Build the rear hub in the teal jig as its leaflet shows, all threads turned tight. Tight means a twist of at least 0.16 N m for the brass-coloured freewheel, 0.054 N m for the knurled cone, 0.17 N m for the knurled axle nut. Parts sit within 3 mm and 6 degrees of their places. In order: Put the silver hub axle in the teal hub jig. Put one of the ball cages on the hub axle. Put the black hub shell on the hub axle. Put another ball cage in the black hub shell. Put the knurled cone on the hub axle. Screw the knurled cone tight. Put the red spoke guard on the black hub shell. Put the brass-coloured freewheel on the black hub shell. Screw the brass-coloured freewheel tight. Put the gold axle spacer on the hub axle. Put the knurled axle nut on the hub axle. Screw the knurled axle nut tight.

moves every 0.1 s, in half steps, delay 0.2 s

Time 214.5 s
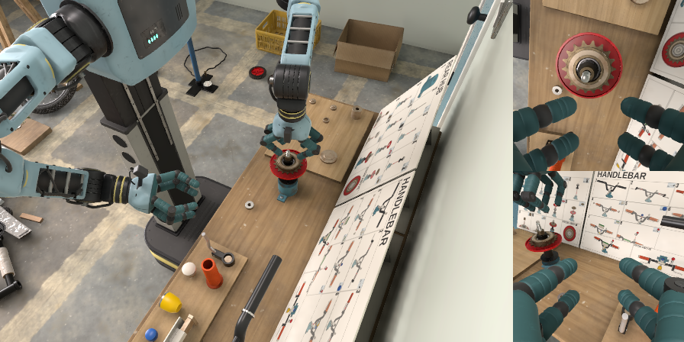C552 R453678365595532502502500400039t519472631i519528631m481528631r481472631e392592333 L512681398500600500596500473034t519525610i519475610m481475610r481525610e518616474

hold
hold
L480502498500512500500
L460508492500528500500
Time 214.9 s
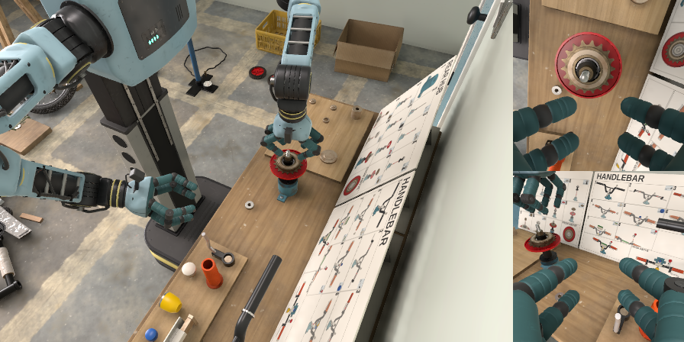C552 R453677363595531503503500400039t519472631i519528631m481528631r481472631e392590334 L512681398500600500596500473034t519525610i519475610m481475610r481525610e518616474

L437518488500552500500
L424524487500572500500
L417530487500590500500
L416536492500600500500
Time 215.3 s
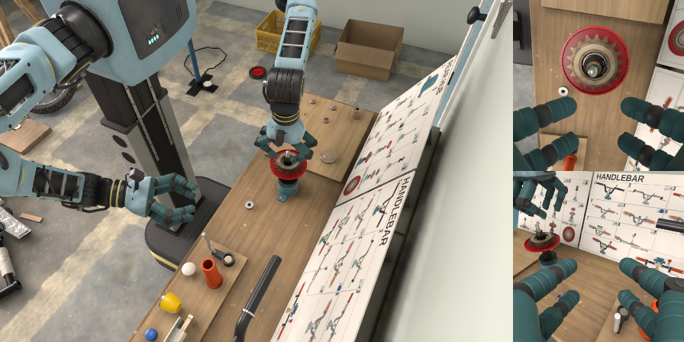C552 R453677363595531503503500400039t519472631i519528631m481528631r481472631e392590334 L507682396500600500592500460034t519525610i519475610m481475610r481525610e517617472

L423540496499604502500
L431544498499606502500
L439548501497606501500
L447550503497608501500
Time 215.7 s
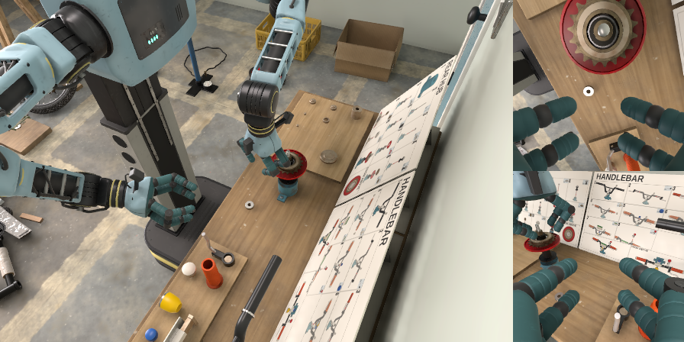C552 R453677363595531503503500400039t519472631i519528631m481528631r481472631e392590334 L493688394500600501557500418034t519525610i519475610m481475610r481525610e513619467

L452556506500608500500
L461560507500608500500
L470568508500608500500
L476576509499606502500
